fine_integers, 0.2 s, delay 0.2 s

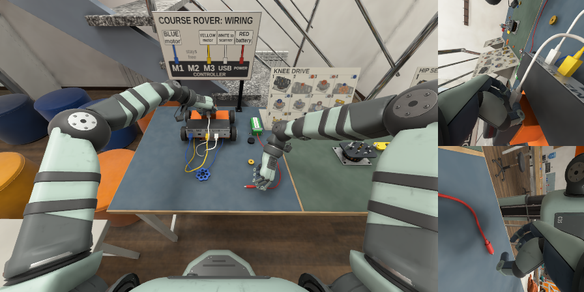R 393 -133 54, 2 49 -87, -100 2 -1, 14, tips 14 20 91, 14 58 91, 6 36 62, -8 34 55. L 685 45 137, 42 -12 -90, -7 98 -16, 6, tips 17 -26 91, 15 -50 91, 5 -38 52, -9 -36 47. Base. Head 0 49. Camera 132 -1 546, 66 0 -75, 0 -100 0
39341,-13263,5382,-19079,19487,4917,1419,1417,2028,9086,1436,5784,9147,566,3630,6247,-850,3410,5522,68494,4544,13670,-1408,27011,-1979,633,1708,-2552,9085,1524,-5043,9136,528,-3846,5237,-866,-3592,4688,0,0,0,-4,8501

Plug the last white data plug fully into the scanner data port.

39425,-13262,5338,-19079,19495,4927,1435,1419,2007,9087,1438,5790,9143,567,3631,6258,-851,3408,5471,67940,4787,13285,-1205,27027,-1530,0,1799,-5044,7478,2030,-2842,7437,530,-3844,5246,-868,-3588,4697,9,2,1,-4,8497
